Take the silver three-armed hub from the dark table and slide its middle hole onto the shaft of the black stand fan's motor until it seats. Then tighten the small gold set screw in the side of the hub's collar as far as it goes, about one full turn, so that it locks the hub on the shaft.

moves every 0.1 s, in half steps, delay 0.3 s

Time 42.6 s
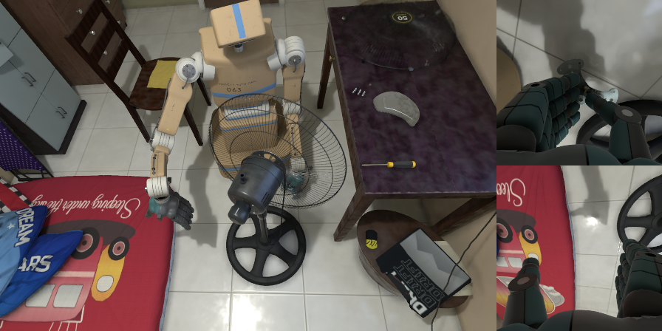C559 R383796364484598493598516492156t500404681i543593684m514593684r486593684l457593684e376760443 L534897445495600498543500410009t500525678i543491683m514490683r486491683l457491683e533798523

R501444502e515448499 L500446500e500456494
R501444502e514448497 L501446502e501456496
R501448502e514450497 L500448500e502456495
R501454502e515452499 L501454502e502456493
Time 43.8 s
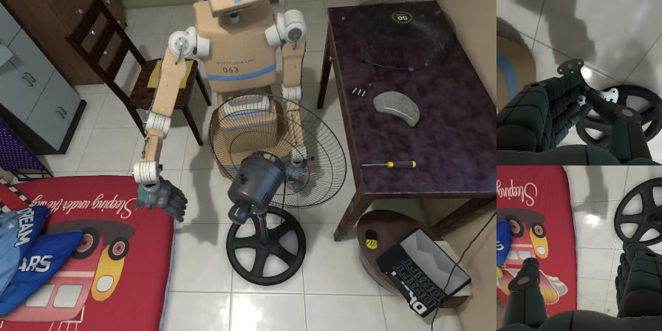C559 R383767364484598493598516492156t500404681i543593684m514593684r486593684l457593684e381730446 L534869444496600497543499410009t500525678i543491683m514490683r486491683l457491683e532771524

R503454501e512450498 L499456503e501456491
R501456504e513450500 L499458503e501456491
R501456502e512450498 L501456502e503454490
R501456502e512448498 L501454502e503454490
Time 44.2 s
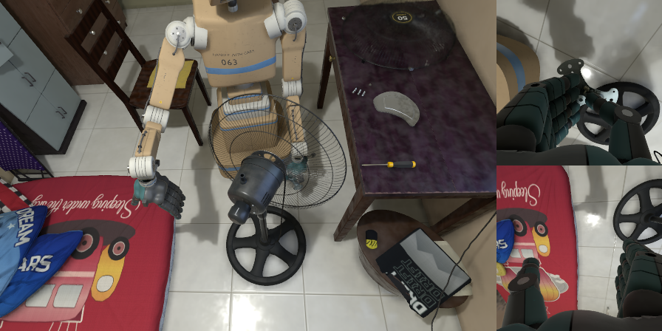C559 R383759364484598493598516492156t500404681i543593684m514593684r486593684l457593684e383719446 L534860444496600497543499410009t500525678i543491683m514490683r486491683l457491683e532761523

R501452504e512446498 L501452502e501454491
R501454504e512448498 L501454502e503454490
R501456504e512448498 L501456502e502454489
R503456503e514448497 L499456503e503454490
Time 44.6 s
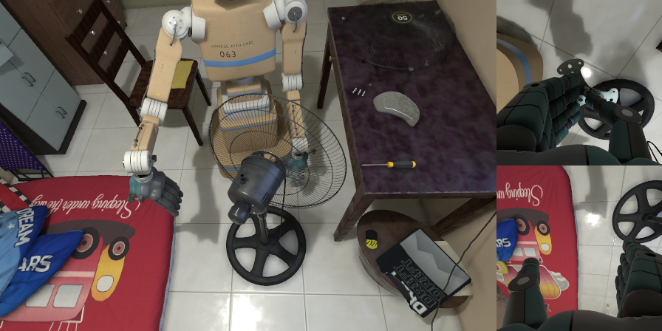C559 R383750364484598493598516492156t500404681i543593684m514593684r486593684l457593684e384709447 L534851444496600497543499410009t500525678i543491683m514490683r486491683l457491683e532752523

R503454501500500500500e513446495 L499454503e502454489
R501454502e511446496 L501454502r500514492e503454490
R499458503e511448496 L501458502e504454488
R501464504e512452498 L499464503501500502500e503454484
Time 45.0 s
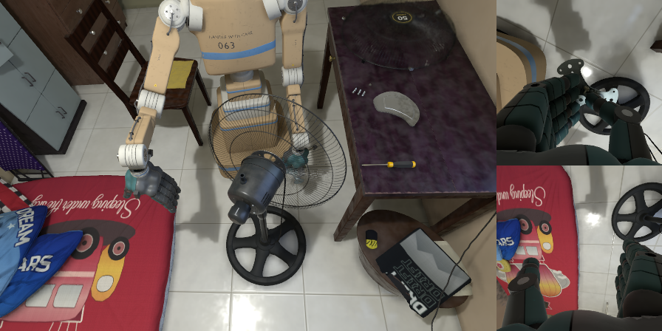C559 R384741364484598493598516492156t500404681i543593684m514593684r486593684l457593684e385699448 L534842444496600497543499410009t500525678i543491683m514490683r486491683l457491683e532742523

R501476504e512460498 L499474504e505460484
R503484503e509474497 L503482501500500500500e504476486
L501492504
hold
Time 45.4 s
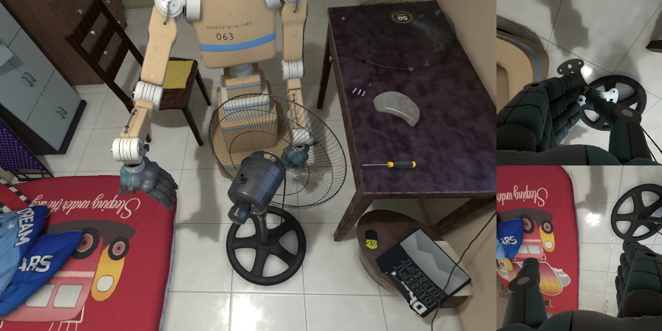C559 R383733364484598493598516492156t500404681i543593684m514593684r486593684l457593684e386689449 L534834445495600498543500410009t500525678i543491683m514491683r486491683l457491683e532733522

R499492503500500500500
hold
hold
L501496497497500499500
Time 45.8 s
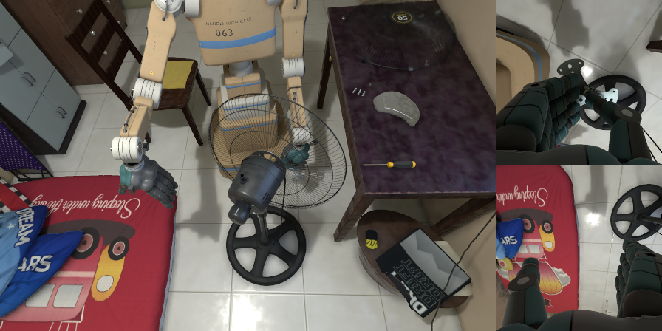C559 R383733364484598493598516492156t500404681i543593684m514593684r486593684l457593684e387689449 L534834445495600498543500410009t500525678i543491683m514491683r486491683l457491683e532732522

L502496493492498496500
R503496503 L502498489487498494500
L503498484482498491500
L505498477475498488500
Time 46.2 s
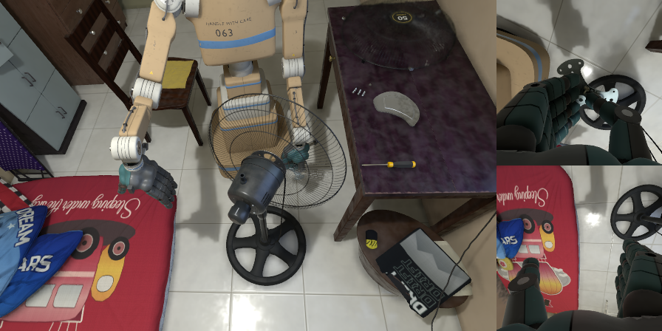C559 R383733364484598493598516492156t500404681i543593684m514593684r486593684l457593684e386689449 L534834444496600497543499410009t500525678i543491683m514491683r486491683l457491683e531732523

L505498473468498486500
L504494469464498487500t500478492r500515492
L507490470464498487500
L507484472462500488500
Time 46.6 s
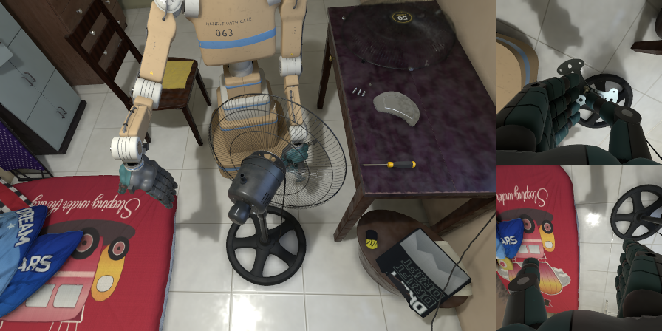C559 R383733364484598493598516492156t500404681i543593684m514593684r486593684l457593684e386689449 L535834440504598481544481412009t500525678i543491683m514491683r486491683l457491683e527733529

L505482473461500490500
L503480478461500492500
L502478480462502494500
L499476484461504498500
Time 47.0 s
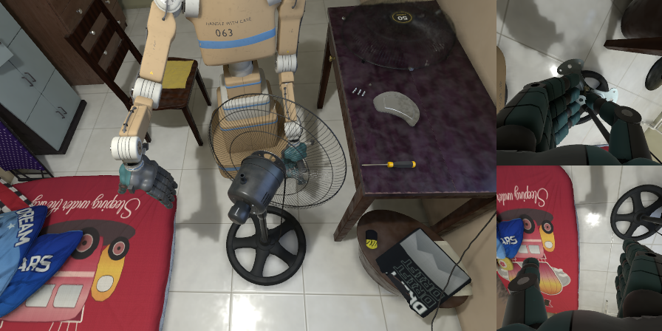C559 R383733364484598493598516492156t500404681i543593684m514593684r486593684l457593684e387689449 L536832433513589456542455421009t500525678i543491683m514491683r486491683l457491683e523733536

L497474484460506501500
L494472487461508503500
L492468488461508503500
L489464491463510504500
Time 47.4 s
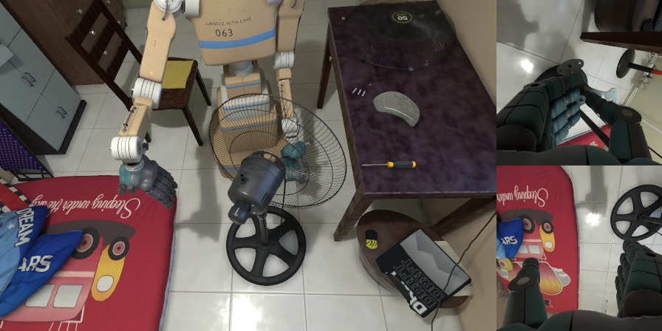C559 R383733364484598493598516492156t500404681i543593684m514593684r486593684l457593684e387689449 L536828428514573433539433436009t500525678i543491683m514491683r486491683l457491683e522733543

L486458490463512504500
L489450491464512506500
L489442491465514508500
L484430491467518507500
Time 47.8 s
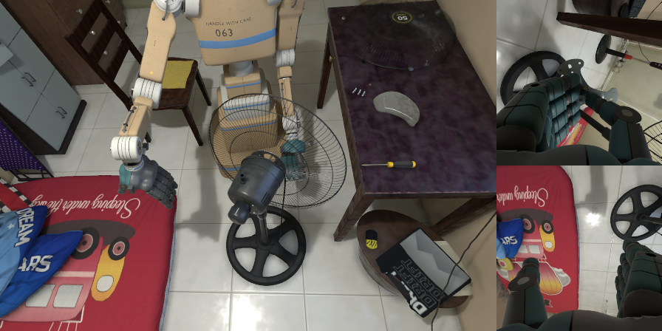C559 R383733364484598493598516492156t500404681i543593684m514593684r486593684l457593684e387689449 L534821425507551414537419455009t500525678i543491683m514491683r486491683l457491683e523733546

L482420489468520507500m500510496r500516491
L481410487473522507500
L478402484477522506500
L476396485480524505500
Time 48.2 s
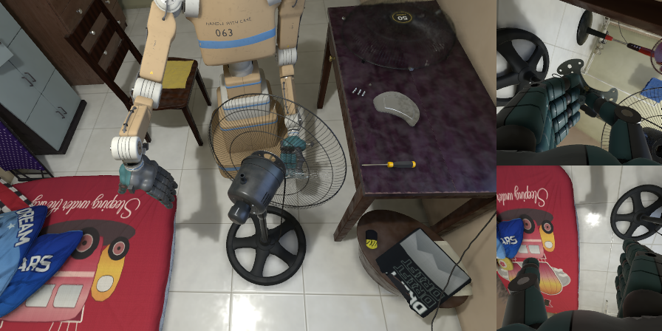C559 R383733364484598493598516492156t500404681i543593684m514593684r486593684l457593684e387689449 L531810423496531405537412470009t500525678i543491683m514491683r486491683l457491683e526733548

L475392483485524505500
L475390483489522504500
L475388481490520501500
L475388481492518501500
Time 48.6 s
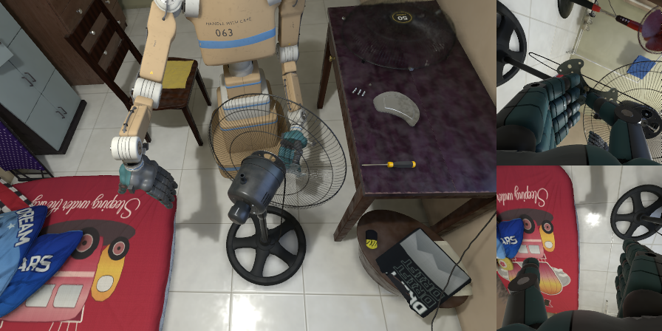C559 R383733364484598493598516492156t500404681i543593684m514593684r486593684l457593684e387688449 L524787420477513404536409479009t500525678i543491683m514491683r486491683l457491683e528733554

L475390481494516502500
L476390479496514501500
L475390477496514499500
L475388477496512499500
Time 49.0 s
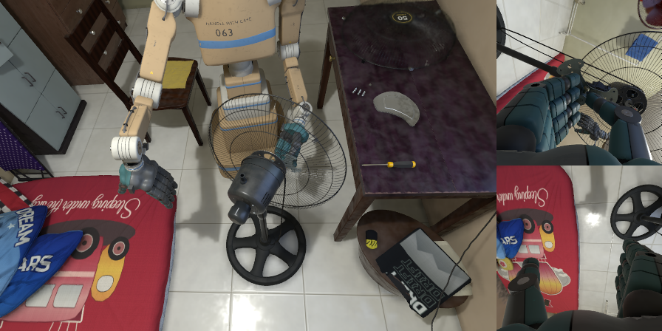C559 R383733364484598493598516492156t500404681i543593684m514593684r486593684l457593684e387688449 L518763416463508407534408479009t500525678i543491683m514491683r486491683l457491683e528732556

L476390479496510501500
L476392479496510501500
L478398480497508499500
L483410482
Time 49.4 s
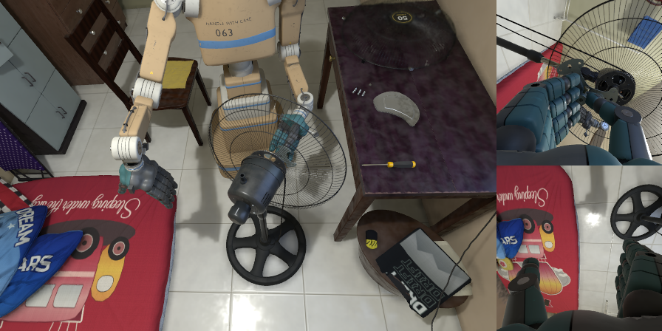C559 R383733364484598493598516492156t500404681i543593684m514593684r486593684l457593684e387689449 L513740411455507411531408477009t500525678i543491683m514491683r486491683l457491683e529733552

L487428487498504501500
L491448492
L497466497r500517491
L500484500500500500500
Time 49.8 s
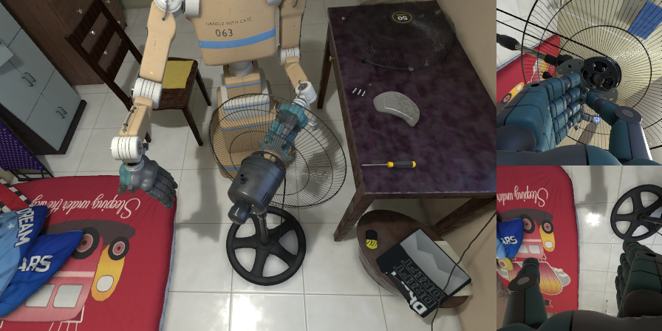C559 R383733364484598493598516492156t500404681i543593684m514593684r486593684l457593684e387689449 L508721407451507413529407476009t500525678i543491683m514491683r486491683l457491683e529733545

L501492502
L501496502498500501500
hold
hold
